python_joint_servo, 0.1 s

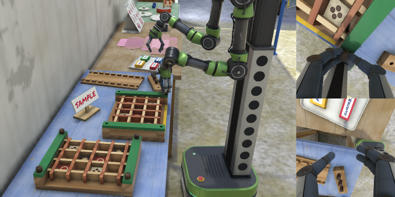R joints 32 -4 118 25 -83 144, 436 -391 150, 0 0 -100, -99 -15 0, 48, tips 0 -33 145, 12 32 147, -12 32 147. L joints -6 -10 116 32 -86 122, 412 134 95, -1 5 -100, 38 -92 -5, 11, tips 0 14 143, 12 -14 146, -12 -15 146. Torso joints 720. Base. Camera 566 1768 914, -3 -88 -47, -100 3 1
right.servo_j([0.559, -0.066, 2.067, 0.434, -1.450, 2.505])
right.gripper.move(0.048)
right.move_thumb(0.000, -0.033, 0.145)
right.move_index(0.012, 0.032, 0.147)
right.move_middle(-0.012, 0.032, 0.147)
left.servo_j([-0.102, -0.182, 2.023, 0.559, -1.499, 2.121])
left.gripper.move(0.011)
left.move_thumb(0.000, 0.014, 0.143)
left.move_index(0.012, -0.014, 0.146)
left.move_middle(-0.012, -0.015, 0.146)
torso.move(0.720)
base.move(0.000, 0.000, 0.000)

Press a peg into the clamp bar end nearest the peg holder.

right.servo_j([0.557, -0.063, 2.067, 0.432, -1.453, 2.508])
right.move_thumb(0.000, -0.032, 0.146)
right.move_index(0.012, 0.033, 0.147)
right.move_middle(-0.012, 0.031, 0.147)
left.servo_j([-0.101, -0.185, 2.002, 0.561, -1.485, 2.110])
left.gripper.move(0.000)
left.move_thumb(0.000, -0.015, 0.127)
left.move_index(0.012, 0.010, 0.135)
left.move_middle(-0.012, 0.012, 0.133)
torso.move(0.719)
